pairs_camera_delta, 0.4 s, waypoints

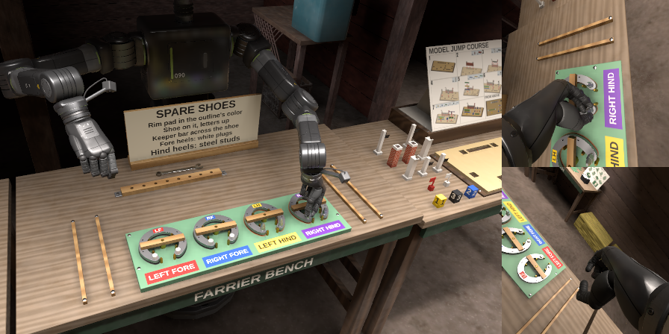R -347 17 988, -7 80 59, 69 46 -55, 10, tips 17 29 106, 17 65 108, 7 43 74, -10 40 66, -22 39 59. L 181 140 1303, -28 92 28, -49 12 -86, 5, tips 15 -36 124, 25 -57 126, 6 -54 125, -10 -40 63, -21 -39 57. Base. Camera 920, 7 -81 -59

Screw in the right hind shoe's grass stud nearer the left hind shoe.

R: position x=+0 y=+0 z=+0 thumb thumb_x=+0 thumb_y=+0 thumb_z=+0 index index_x=+0 index_y=+0 index_z=+0 middle middle_x=+0 middle_y=+0 middle_z=+0 ring ring_x=+0 ring_y=+0 ring_z=+0 little little_x=+0 little_y=+0 little_z=+0 | L: position x=+1 y=+1 z=-1 rotation rx=-3.9 ry=+43.1 rz=+31.9 grip=-5 thumb thumb_x=+1 thumb_y=-11 thumb_z=-3 index index_x=-2 index_y=+8 index_z=-3 middle middle_x=+0 middle_y=+3 middle_z=-1 ring ring_x=+0 ring_y=+0 ring_z=-5 little little_x=+0 little_y=-1 little_z=-4 | base forward=+0 left=+0 turn_left=+0.0
